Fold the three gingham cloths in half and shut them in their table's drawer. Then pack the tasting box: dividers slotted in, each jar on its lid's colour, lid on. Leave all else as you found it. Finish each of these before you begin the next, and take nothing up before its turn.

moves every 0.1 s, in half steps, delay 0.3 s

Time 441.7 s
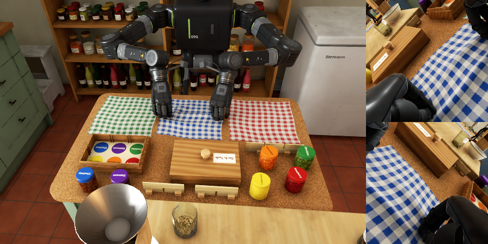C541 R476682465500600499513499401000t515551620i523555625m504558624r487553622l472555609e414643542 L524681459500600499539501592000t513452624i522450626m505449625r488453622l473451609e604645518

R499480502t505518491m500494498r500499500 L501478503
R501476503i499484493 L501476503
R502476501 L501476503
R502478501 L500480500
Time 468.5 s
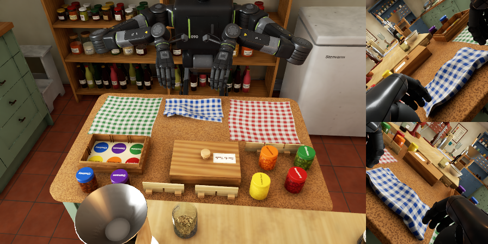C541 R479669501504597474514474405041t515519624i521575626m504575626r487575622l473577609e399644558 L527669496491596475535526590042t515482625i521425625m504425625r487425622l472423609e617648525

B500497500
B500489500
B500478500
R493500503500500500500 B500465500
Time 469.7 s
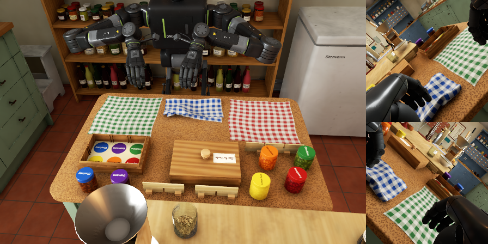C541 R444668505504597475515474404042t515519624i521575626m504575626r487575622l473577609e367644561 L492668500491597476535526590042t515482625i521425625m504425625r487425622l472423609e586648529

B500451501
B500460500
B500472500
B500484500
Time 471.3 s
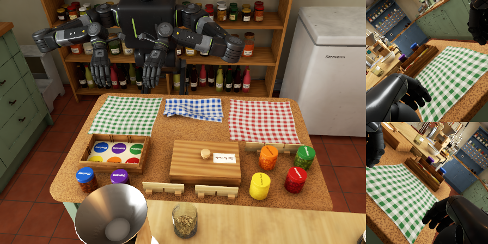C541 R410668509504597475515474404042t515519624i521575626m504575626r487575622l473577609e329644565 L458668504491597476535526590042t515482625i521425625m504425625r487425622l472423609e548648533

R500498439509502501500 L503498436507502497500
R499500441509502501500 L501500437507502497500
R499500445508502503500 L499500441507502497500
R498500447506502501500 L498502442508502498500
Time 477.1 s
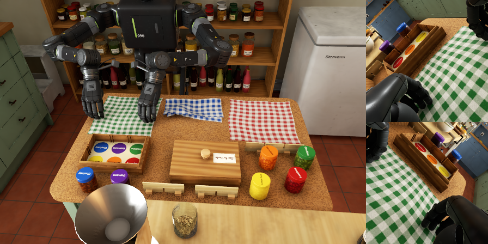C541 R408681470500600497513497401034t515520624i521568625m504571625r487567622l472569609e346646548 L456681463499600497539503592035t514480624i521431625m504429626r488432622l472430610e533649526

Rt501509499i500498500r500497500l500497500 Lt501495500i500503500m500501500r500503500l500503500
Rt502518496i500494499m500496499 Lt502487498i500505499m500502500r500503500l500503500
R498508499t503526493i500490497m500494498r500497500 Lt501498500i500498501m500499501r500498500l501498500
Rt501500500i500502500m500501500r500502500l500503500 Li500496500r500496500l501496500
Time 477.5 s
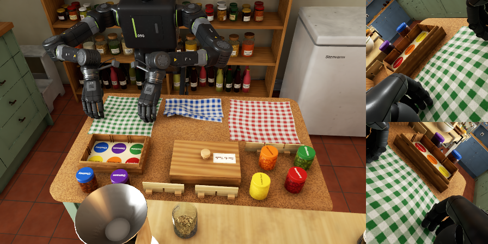C541 R408681470500600496513496401033t514520624i521568625m504570625r487567622l472569609e346647548 L456681463499600497539503592031t514479624i521433625m504432625r488434622l472432610e533649526

Rt499491503i500505502m500502501l500503500 Lt501499501i500496501m500500501r500497500l500497500
R499502502 Lt501495500i500502500m500501500r500504500l500504500
R500506504t498491503i500502501r500499500l500498500 Lt501489498i500506499m500503499r500506500l500506500
Rt499499501i500498499m500499500r500494500l500494500 Lt501495499i500501500m500502499r500501500l500501500
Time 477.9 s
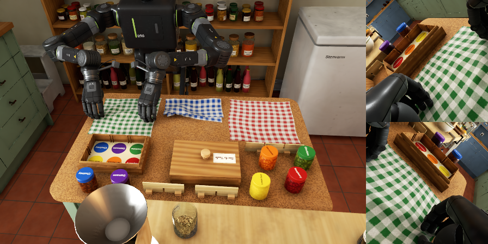C541 R408682469500600496513496401010t517538621i521561623m504565623r487565622l472568609e346647548 L456681463499600497539503592029t515478624i521434625m504432625r487433622l473432610e533649526

Rt500501500i500496499m500498500 Lt500497500m500501500r500497500l500497499
Lt501495499i500499500r500502500l500502500
R499508502m500498500 Lt501489498i500504499m500501500l500504500
Rt500504499i500497499m500497499l501499500 Lt501497500i500499500m501500500r500501500l500501500
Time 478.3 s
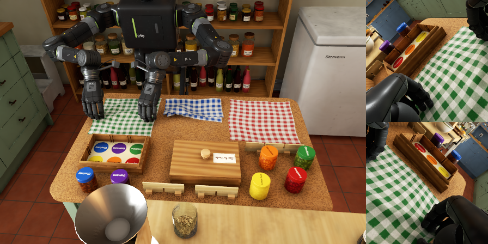C541 R408682469501600496513495401018t516534623i521566625m504567625r487566622l472567609e346647548 L456681463499600497539503592026t515477624i521437625m504434625r487437622l473435610e533649526

Rt500506499i500497499m500496499r500499500 Lt501489498i500503499m500502499r500502500l500502500
Lt501497500i500498501m500500501r500498500l500498500
Rt500504499r500499500l500499500 Lt501489498i500503500m500502500r500502500l500502500
R498508499t500502500i500500501r500499500 Lt502481495i500507498m500504499r500502500l500502500
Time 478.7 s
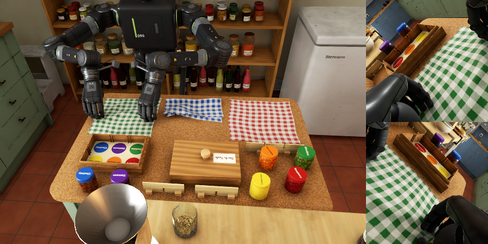C541 R408682469501600496513495401014t516535622i521562624m504567625r487562622l472564609e346647548 L456681463499600497539503592025t514476624i521437625m504435625r487438622l472436609e533649526

Rt500499501i500501501m500500501r500498500l500499500 Lt501496500i499500500m500501500r500499500l500499500
Rt500502500i500500501m500499500l500499500 L501506498t501492499i500502500m500502500r500503500l500503500
Rt500502500i500499500r500498500l500498500 Lt501491497i500504499m500504499
R499508502t500501500i500499500m500499500 L502506501t501490497r500505500l500504500
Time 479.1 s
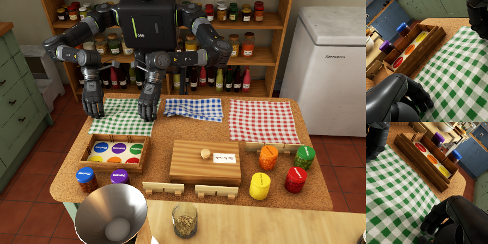C541 R408682470501600496513496401010t516537622i521560624m504563624r487561622l473563609e346647548 L456681463499600497539503592017t515470623i521439624m504437625r487439622l472437609e533649526

Rt499499500i500501500 Lt501494498i500503499m500503499l500503500
R499506502i500501500r500499500l500499500 L502506501t500500501m500502500
L501506503t500502501i500500501r500501499
Rt500501500i500499500 Lt499502501i500499501m500501501r500501500
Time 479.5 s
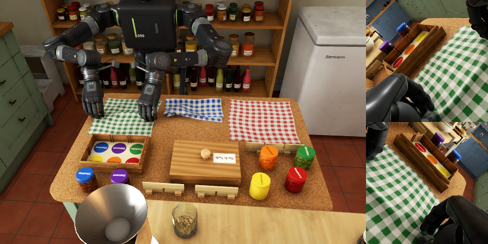C541 R408682470501600496513496401010t516536623i521560625m504562624r487559622l472561609e346647548 L456682463499600497539504592003t516460621i521443623m504440624r487442622l472440609e533649526

Rt500504500i500498500m500499500 Lt499504501r500502500l500501500
Rt500509498i500495499m500498500 Ll500502500
Rt501513496i500493498m500497499
Rt501515495i500493498m500496499r500498500l500499500 L502508501t500498500i500501500m500502500
Rt501509497l500498500 Lt500494499i500503500m500503500
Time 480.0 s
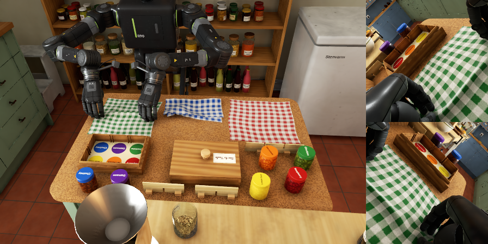C541 R408682470501600496513496401010t516536623i521560625m504562624r487558622l472560609e346647548 L456682462498600496539504592003t516461622i521444624m504441624r487444622l472442609e534649526

R499506502t500506498i500496499r500498500
Rt500503499i500497499l500498500 Li500503499r500501500l500501500
Rr500498500 Lt500494499i500503499m500504500r500502500l500502500
R499508502t500502499 Lt500496499m500503500
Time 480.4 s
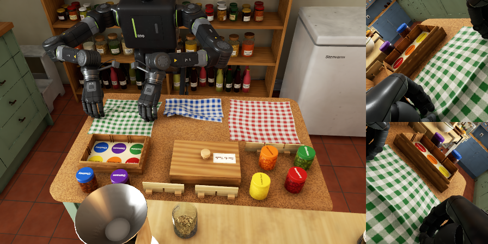C541 R408682470501600496513496401000t516544621i521557624m504558624r487557622l472559609e346647548 L456682462498600496539504592004t516462622i521445624m504442624r487445622l472444609e534649526

Rt500508497i499494498m500498500 L502508504t501492497i500505498m500504499
Rt500509497 Li499505499m500504499r500502500l501501500
Rt502517492i499489496m500496498 Lt501490497i499506498m500505499
Rt502518492m501495498l500499500 Lt501490496i499507497
Rt502520490i500487495r500499500 Lt502483493i500511496m501508498l500501500
Rm500495498 Lt502484493m501508497
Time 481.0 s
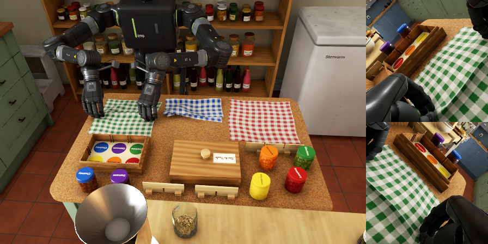C541 R408682470501600496513495401000t516544621i521556624m504557624r487555622l472557609e346647549 L456682462498600496539505592000t516458622i521445625m504443625r487448622l472446609e534649526

Ri499488495r500498500l500499500 Lt503479490i499514494m501509496
Rt503513494m500496499 Lt502478489i498515493m500510496r500501500l500501500
Ri498487495
Rl500499500
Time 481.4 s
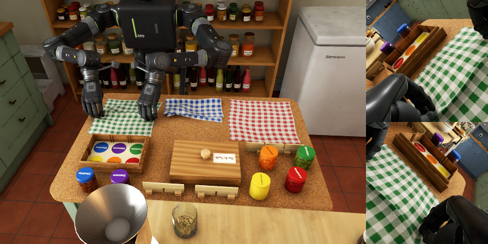C541 R408682469501600495513495401000t515552618i522555624m504554623r487554622l472556609e346647549 L456682462498600496539505592000t516458622i522445625m504443625r487449622l473447609e534649526

Rt504514493m501496499 Lr500501500
Ri499486494m500495498r500499500l501498500 Ll500501500
Ri499485494 Li501515494
hold
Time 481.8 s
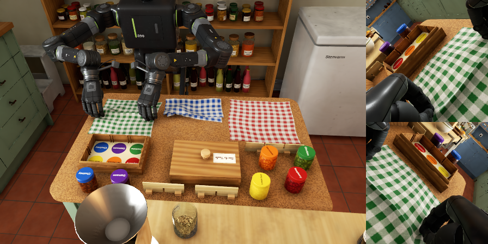C541 R408682469501600495513495401000t514552619i521555624m504554623r487553622l472555609e346647549 L456682462498600496539504592000t515452620i519446624m503445624r487450622l473448609e534649526

Rm501495498
R501508503t504515492r500499500 Lm501507497
Lt502483491r500501500
R501506503
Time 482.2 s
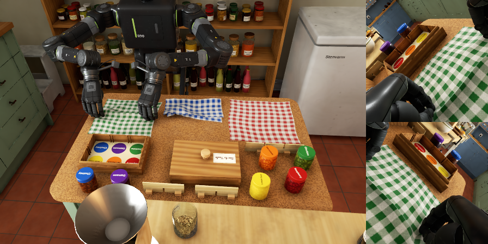C541 R408682469501600495513495401000t514552619i521555624m503553623r487552622l473553609e346647549 L456682462498600496539504592000t516452620i522446625m503447624r487450622l472449609e534649526

R501500503504500500500 L501502503i498516493l500501500
R501492503 L501494503504500498500
R502478501504500500500 L501480503
R500464500504500500500 L501466503504500498500t502483491i495514494m501506497
R501456498 L501460503503500499500
R501458498503500502500 L501460503503500499500
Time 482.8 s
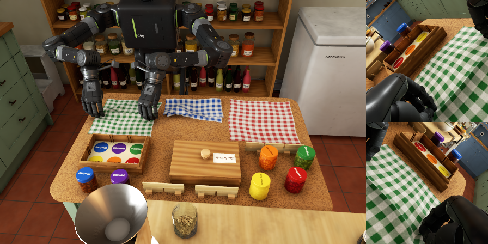C541 R408682469501600497513497401000t515552619i522555625m504553624r487551622l473553609e346647548 L456682462499600497539503592000t517452620i525448624m504448624r487451622l472449610e533649526

R502462497502500501500t500489506i499499501m500500502r500496500l500497500 L500462500i497515493r500501500
R501476498t500491506i499497501m500498502l500496500 L500474500
Rt500492504i499495500m500497501r500501499l500501500
Rt501502499i499491497m500497499l500502500
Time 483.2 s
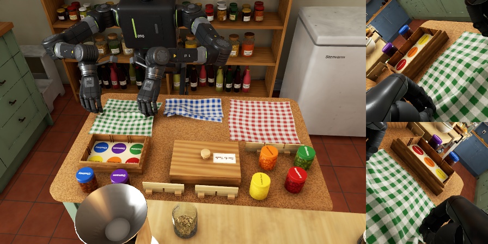C541 R408675469500600499513499401000t515552619i522555625m504553624r487551622l473553609e348643547 L456675463500600499539501592000t516451619i522447625m504448624r487451622l472450609e532646525

R501498503t502508497i499489496m500496498
Rt501501500i500493498m500498499
Rt501498500i500495498m500499499
R501498503t501496500i500496498m500500499r500501501l500501500
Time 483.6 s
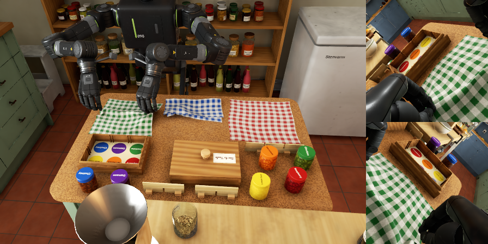C541 R408672468500600500513500401000t514548623i521555627m504551626r487550621l473552609e348642546 L456672462500600499539501592000t516451619i522447625m504448624r487452622l472450609e532644525

R504498505t500495501i500497499m500501500
R506498509t500488502i500504500m500507501r500507500l500505500
R510500511498500499500t500490502i500502500m500504501r500503500l500503500
R510500511t500488501i500508501m500508500r500507500l500508500
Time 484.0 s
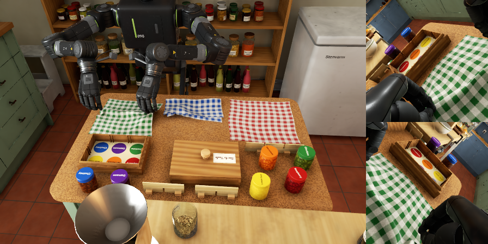C541 R408672469500600500513500401000t515547622i522555626m504551625r487552622l473553609e348642546 L456672462500600499539501592000t516451619i522447625m504448624r487452622l472450609e532644525

R510500511497500501500t500496501i500503500m500502500r500502500l500503500
R510500511t500494500i499505499m500506499r500506500l500506500
R510502511t500498500i499501499m500502500r500503500l500503500
R508502510498498499500t500495500i500505500m500506500r500507500l500507500
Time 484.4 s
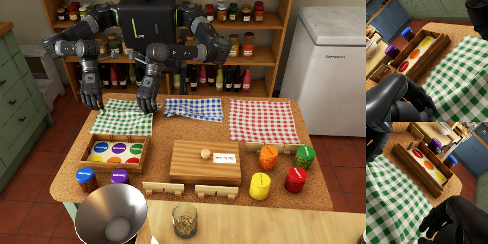C541 R409672470500600499513499401009t514535624i522560627m504558626r487558622l472559609e348642546 L456672462500600499539501592000t516451619i522447625m504448624r487452622l472450609e532644525

R506502509t501498500i500502500m500503500r500503500l500503500
R505502508t501494501i500505500m500506500r500506500l500506500
R504502505t500497501i500503500m500503500r500503500l500502500
R504502505t500495500i500505500m500505500r500505500l500506500
